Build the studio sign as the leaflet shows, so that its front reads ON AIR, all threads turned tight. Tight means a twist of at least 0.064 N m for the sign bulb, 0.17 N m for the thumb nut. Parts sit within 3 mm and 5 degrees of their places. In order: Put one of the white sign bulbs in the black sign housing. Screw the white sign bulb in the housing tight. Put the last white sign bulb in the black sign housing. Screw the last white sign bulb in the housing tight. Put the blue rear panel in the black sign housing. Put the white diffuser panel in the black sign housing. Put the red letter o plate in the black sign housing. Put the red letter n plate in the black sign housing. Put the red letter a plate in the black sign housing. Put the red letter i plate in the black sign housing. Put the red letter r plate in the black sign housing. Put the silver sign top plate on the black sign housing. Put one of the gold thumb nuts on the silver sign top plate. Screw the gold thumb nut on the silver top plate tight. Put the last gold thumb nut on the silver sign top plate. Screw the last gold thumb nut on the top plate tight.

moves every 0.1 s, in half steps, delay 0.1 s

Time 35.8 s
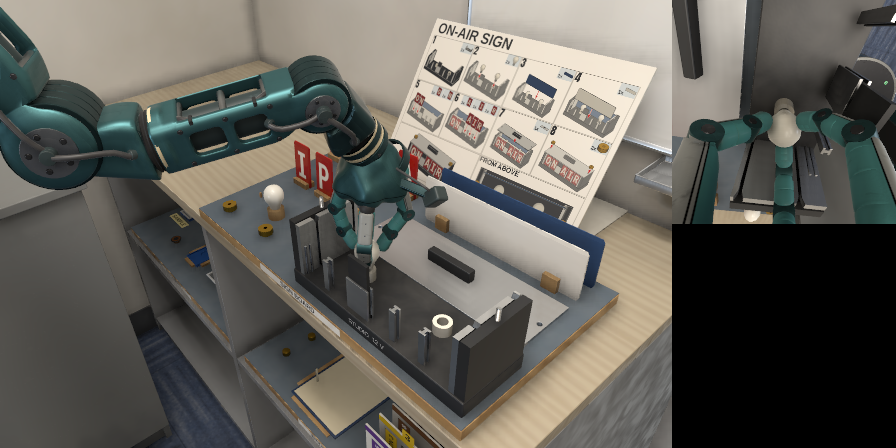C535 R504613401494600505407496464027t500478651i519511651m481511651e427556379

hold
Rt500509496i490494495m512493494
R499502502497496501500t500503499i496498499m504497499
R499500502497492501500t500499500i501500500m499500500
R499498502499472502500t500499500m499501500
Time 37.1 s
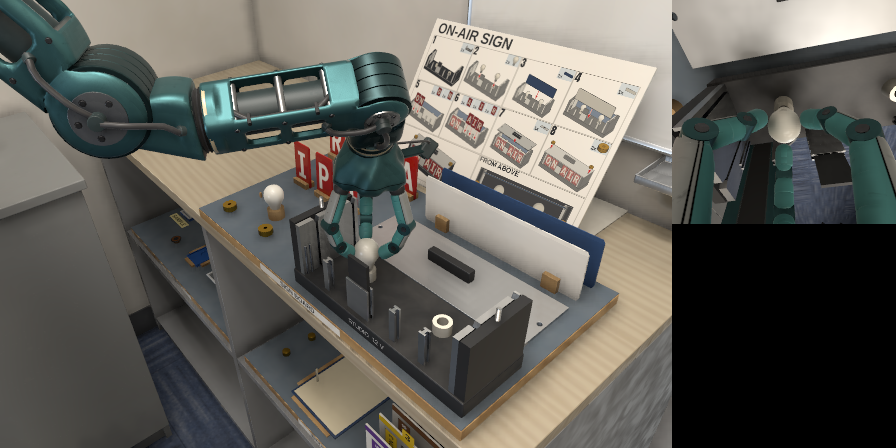C535 R504612402495600493519494402039t500472652i524514652m476514652e445545379

R499498502500392500500i501501501
R500500500500392500500
R500504500500390500500
R499506502499390502500
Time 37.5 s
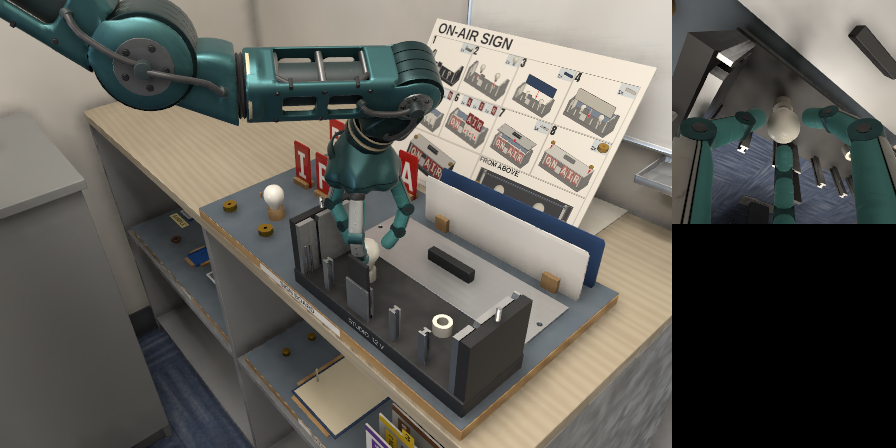C535 R504612402502600492584494447041t500471652i525515653m475515653e455535384

R499506502499394502500
R499502502500412500500
R497500501500434500500
R497500501500464500500
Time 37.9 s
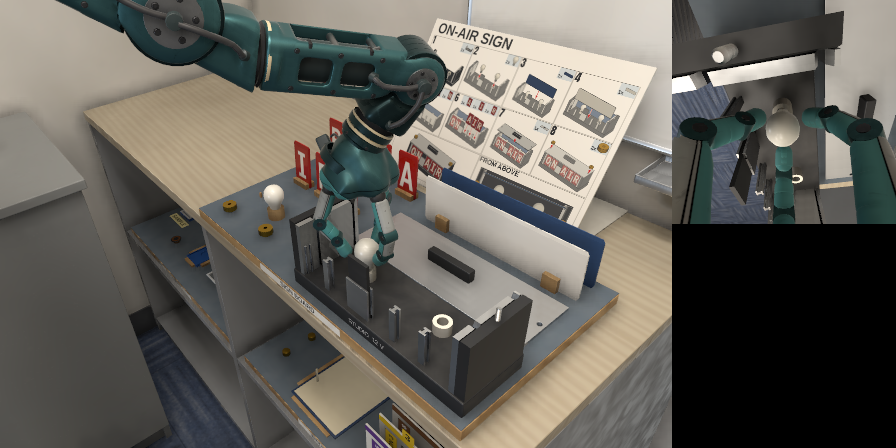C535 R504613402506600495599494510041t500471652i525515653m475515653e458530390

hold
hold
Rt500502501i497498500m503499500
R502500501500504500500t500504501i495497500m504497500
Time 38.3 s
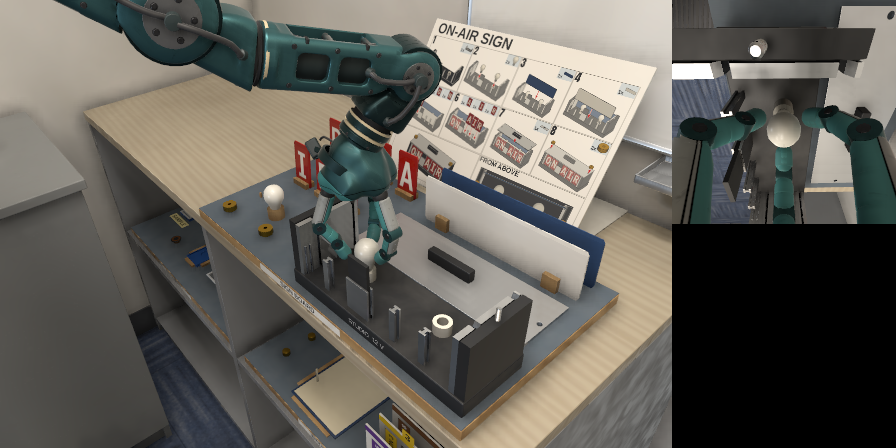C535 R503613402506600495599495515041t500472652i525514653m475514653e458530391

R502500501500506500500t500504500
R500500500500510500500t500505500i496498500m504497500
R501500498500528500500t500505498i495497498m505497498
R500500500500552500500t500509496i489494495m511494495
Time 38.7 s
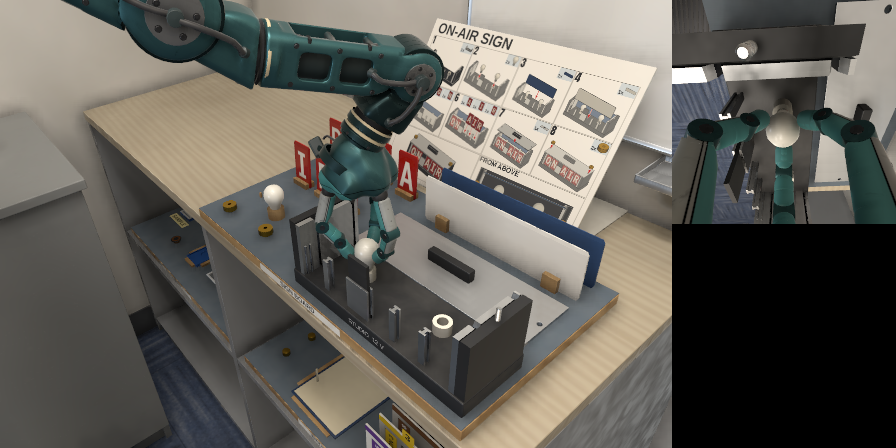C535 R504613402506600494600495504031t500476653i520512653m479512653e459529390

R502500501500578500500t500509496
R502500501500598500500
R503500499500606500500t500509497i490494495m511494495
R501500498501608498500t500510496i489493494m512493494
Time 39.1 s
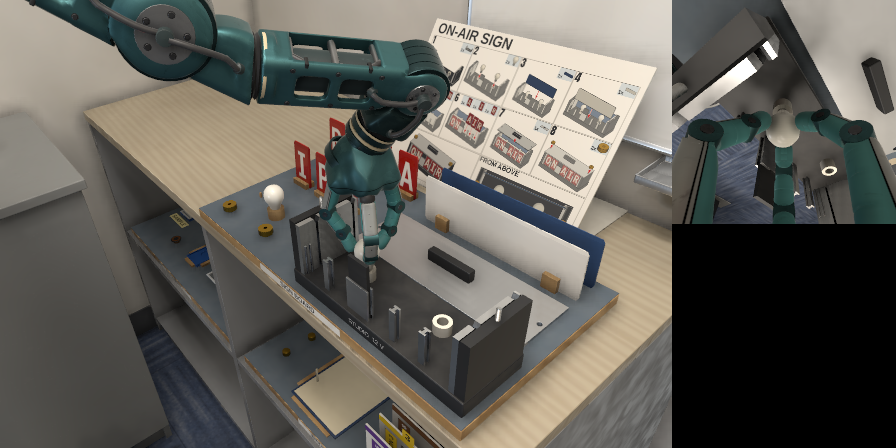C535 R504613402500600491580494440028t500477652i518511652m480511652e456534384

R501500498501610498500i488493494m513492494
R500502500502608501500
R500502500502608501500m512493494
R498502499500608500500
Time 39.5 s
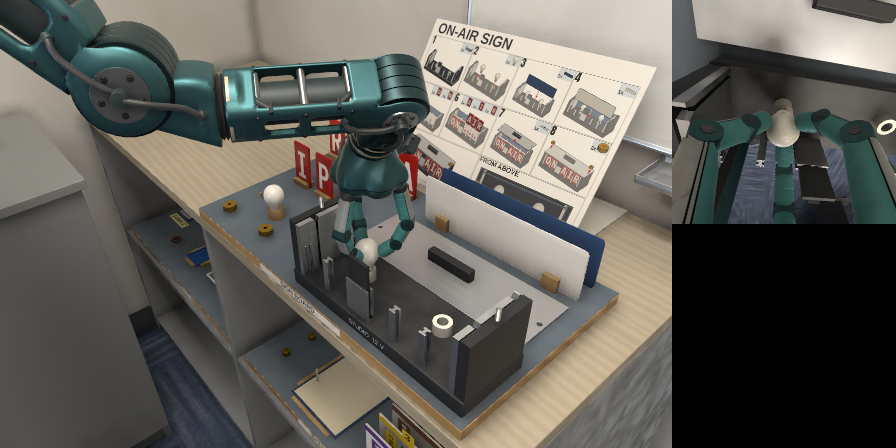C535 R504613402494600494512495401027t500477652i518510651m481511652e445545379

R498502499500610500500
R497502501498610499500
R497502501498608499500
R497502501500604500500
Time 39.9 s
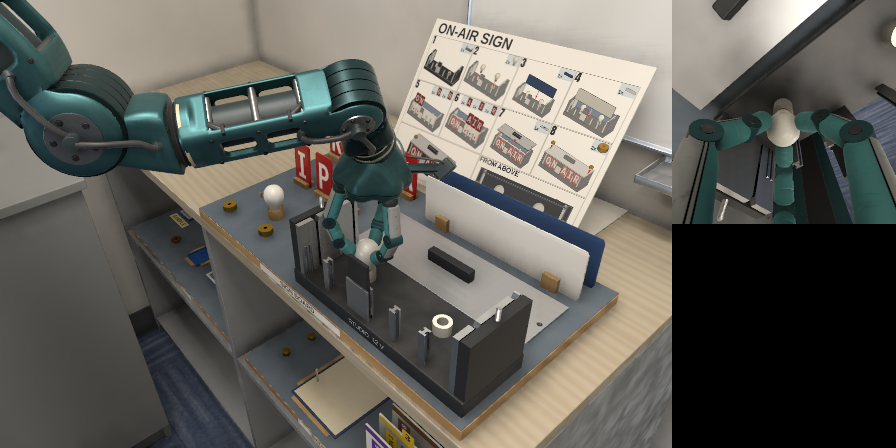C535 R504613401492600500436495424027t500478652i518510651m481511652e432553378

R499502502500588500500
R499502502498566499500
R501502503498536499500
hold
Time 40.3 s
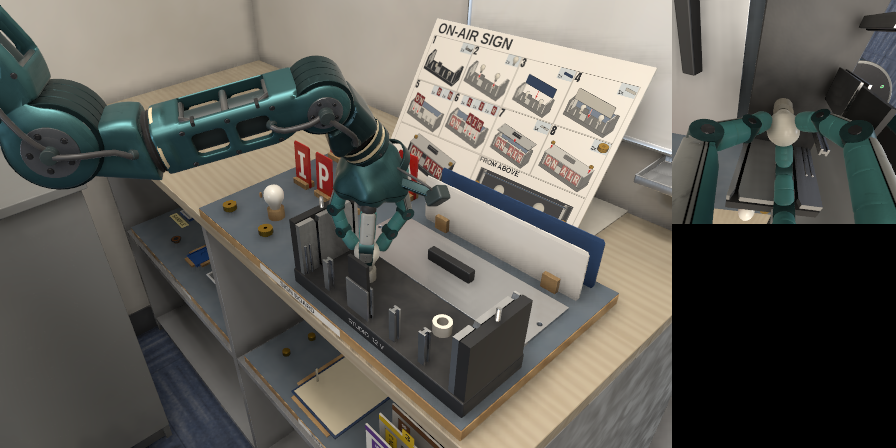C535 R504613401493600505407495464027t500478652i518511652m481511651e427556379

hold
hold
Rt500505498i494497497m506496497
R500500504497492501500t500499500i499500500m501500500
R500498504497470501500i501500500m499500500
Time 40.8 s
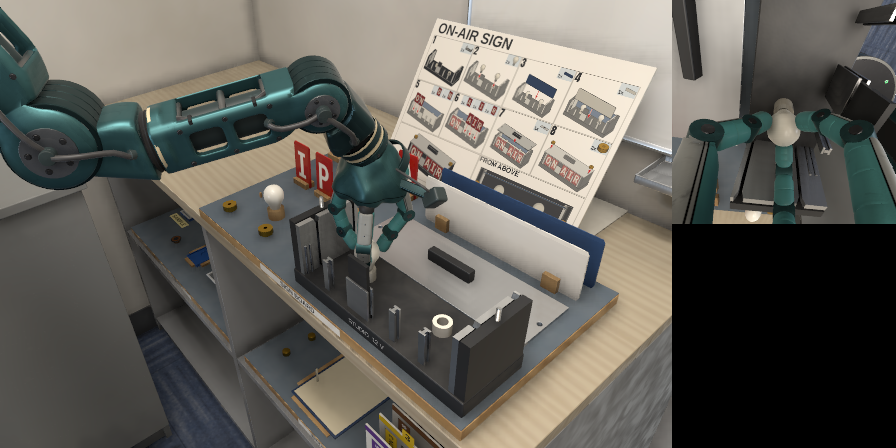C535 R504613401493600505407495464027t500478652i519511652m481511651e427556379

R499496502497446501500t500498500i501500500m498501500
R500496500499420502500t500497500i500500499m497502500
R500496500499400502500t500497500i501501499m497502500
R502496501500392500500t500497500i502501499
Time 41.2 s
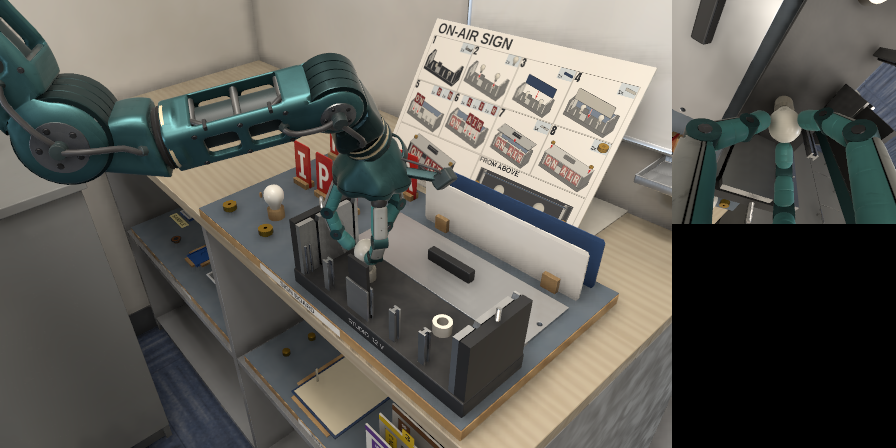C535 R504612402492600499441494420033t500475652i521512652m479512651e433553378

R502498501500390500500i503502500m498501500
R500498500502390501500t500498501m498501501
R500498500502392501500i502501501m498501501
R500500500500392500500t500498501m498501501
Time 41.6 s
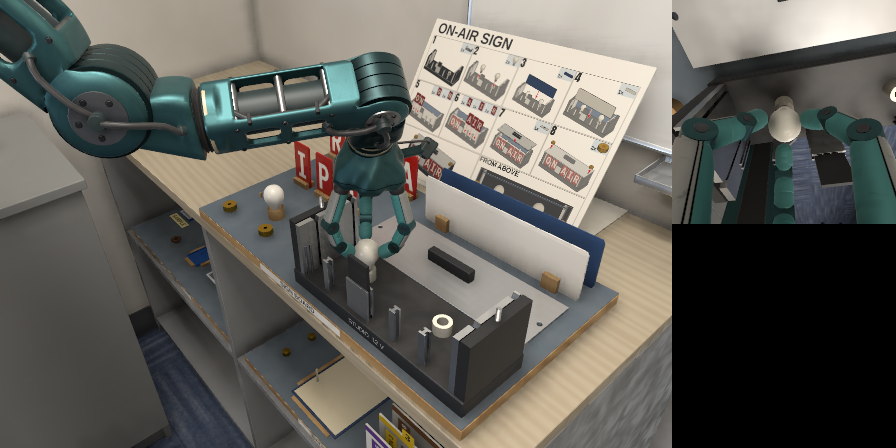C535 R504611402495600494518495402038t500472652i524514652m476514652e445545379

R500500500500390500500t500499500i501501501
R499502502500390500500
R499504502500390500500
R499504502500390500500
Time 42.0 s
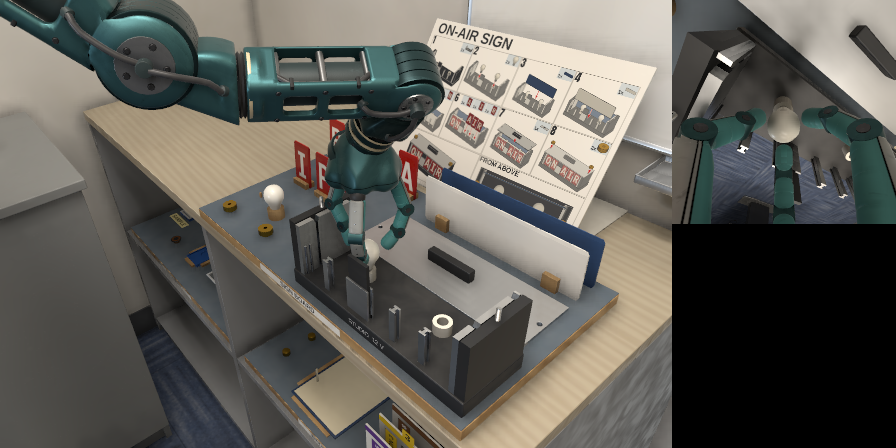C535 R504612402502600492584494447041t500471652i525514653m475514652e455535385

R499504502500394500500
R499504502499412502500
R500502500499434502500
R500498500500464500500
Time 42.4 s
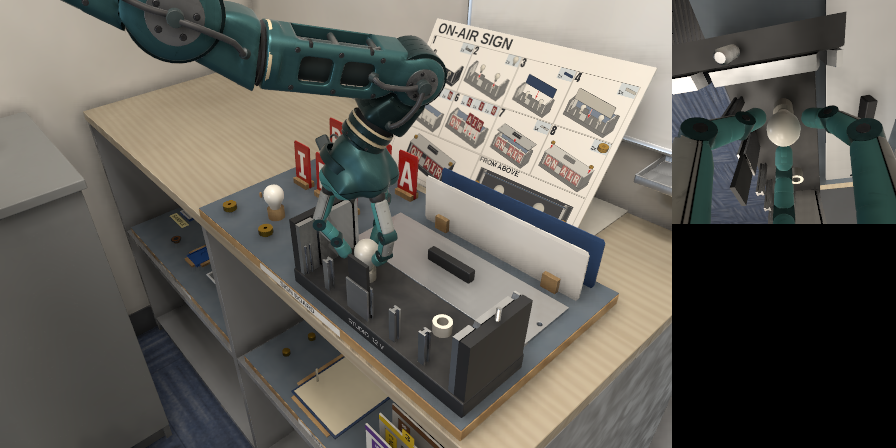C535 R504613402506600494599495510041t500471652i525514653m475514653e460528391

R498500499500488500500
hold
hold
R501500503500502500500t500503500i497498500m503499500
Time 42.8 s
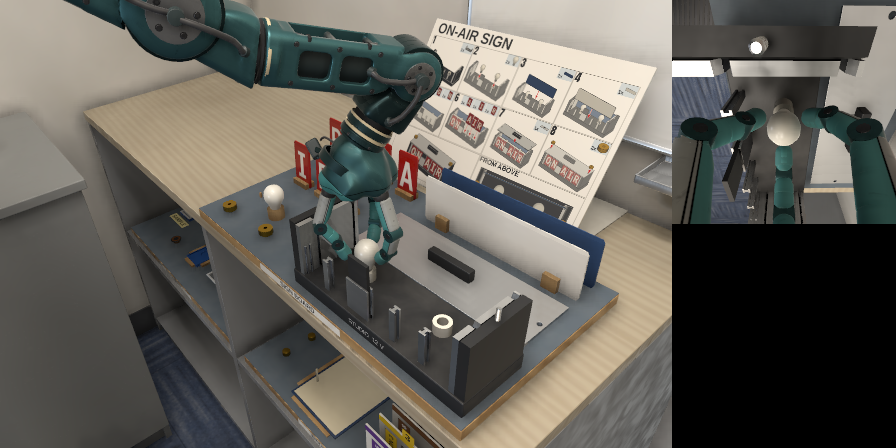C535 R504613402506600495599495515041t500471652i525514653m475514653e459529391

R501500503500504500500t500505500i495497500m504497500
R500500500500506500500t500505500
R500500500500510500500t500505500i495497500m505497500
R500500500500528500500t500503499i496498498m504498498
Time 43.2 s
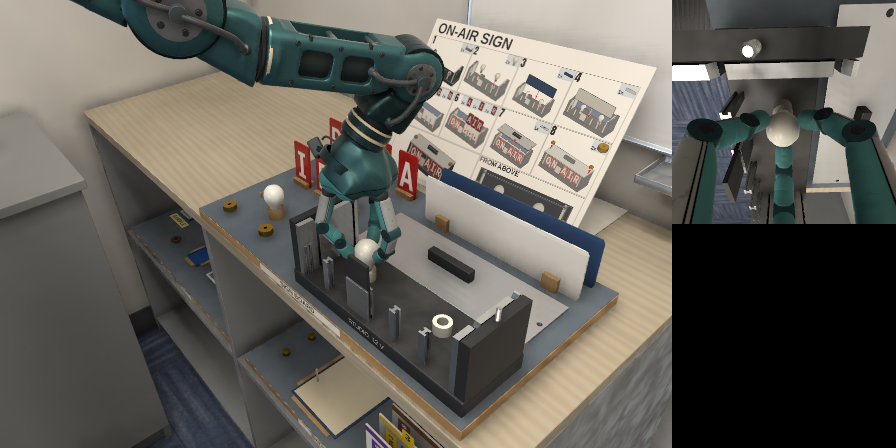C535 R504613402505600494599495511031t500476653i520512653m479512653e460528391

R502500501501552498500t500508497i490494495m510494495
R503500499501578498500t500512495i485492492m515491492
R503500499500598500500t500512494m515491492
R502500501500608500500t500514493i485491492m517490491
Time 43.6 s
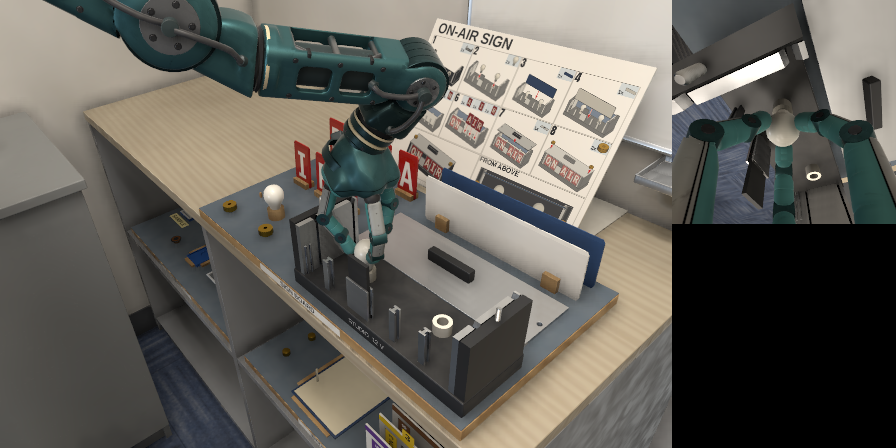C535 R504613402502600492590494458027t500477652i517510651m481511652e458532386

R500500500500608500500
R501500498501608498500t500513494
R500500500500608500500
R498500499500610500500
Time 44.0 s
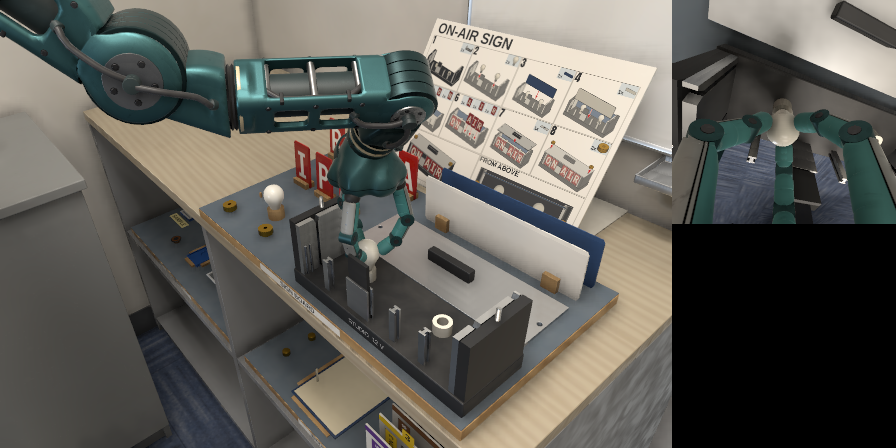C535 R504613402496600492531494405026t500478651i517510651m481511652e448543380

R498502499500608500500
R498502499501608498500
R498502499500610500500
R497502501500608500500
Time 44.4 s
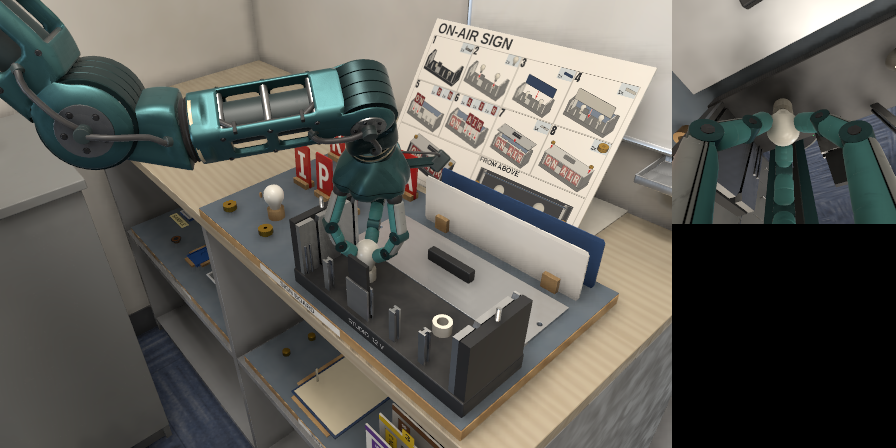C535 R504613401492600498452495412025t500478651i517510651m482511651e435552378

R499502502500604500500
R497504501498588499500
R497506501498566499500
R499508502497538501500t500508497i485491492m515490492
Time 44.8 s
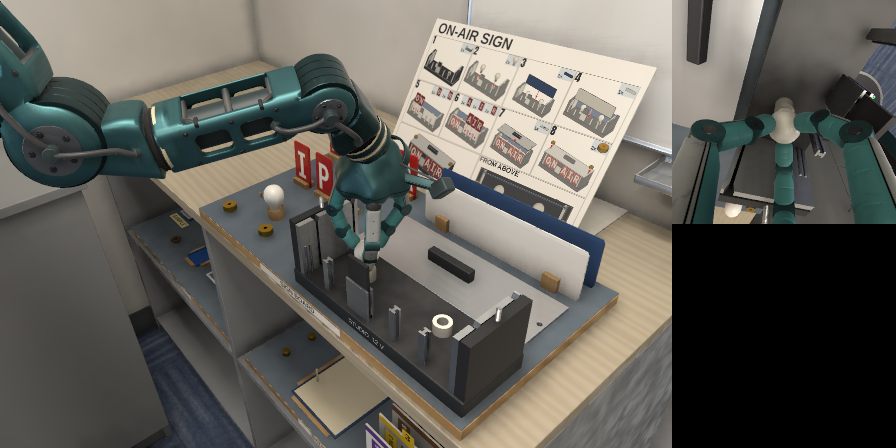C535 R504612402494600504409496458022t500482650i517510651m483510651e427555379

hold
hold
R497508501499500502500
hold
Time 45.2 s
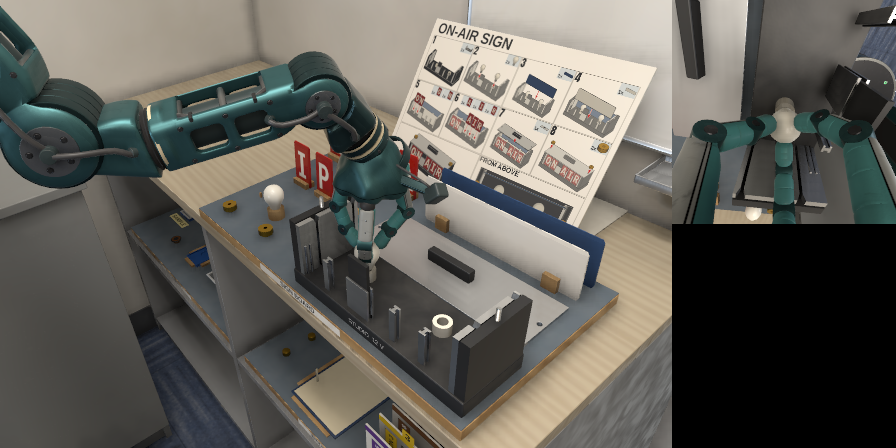C535 R504612402494600504407496464021t500483650i517510651m483510651e427555379

Rt500506498i486492493m514492493
Rt500504498i489494495m511494495
Rt500502499i496498498m504498498
Rt500499500i501500500m499500500
Rt500499500m499501500
Rt500498500i501501500m498501500
Rt500497500i501501500m498501500
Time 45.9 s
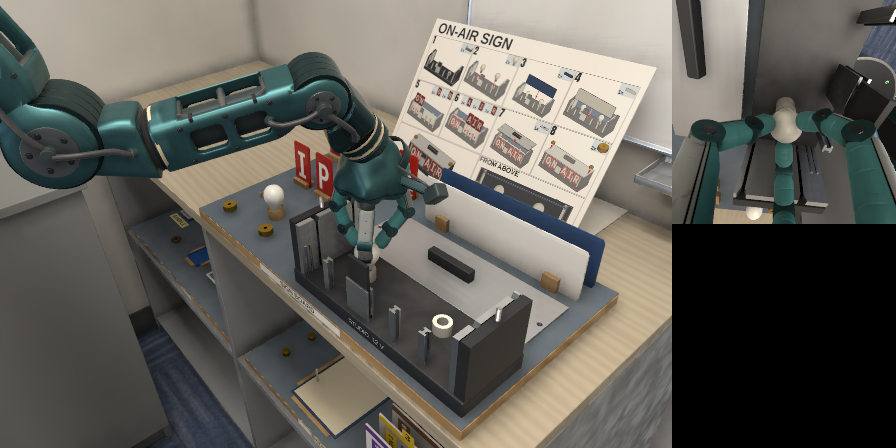C535 R504612402494600505407496464026t500481650i520511651m481511651e427556379

Rt500495500i503502500m497502500
hold
Rt500498500
hold
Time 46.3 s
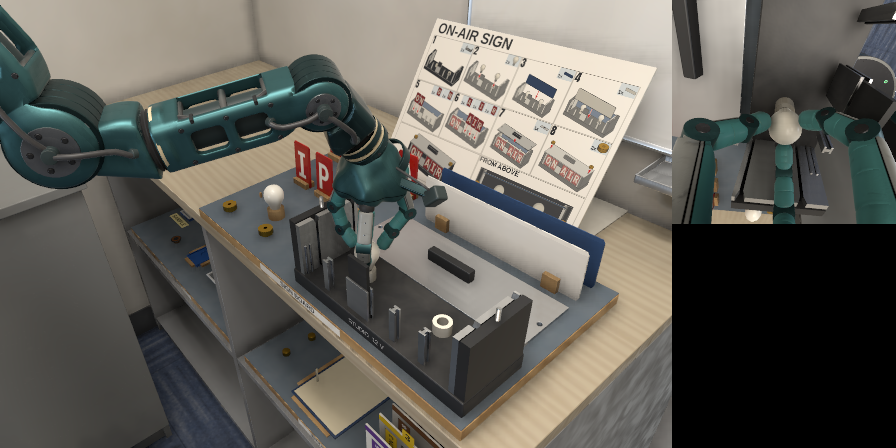C535 R504613402493600504407495464033t500476650i523513651m478512651e427556379

Rt500498502i501501501m498501501
R500494500t500496502i502501501m497502501
R500490500
Rt500497501m498501501
R500498500
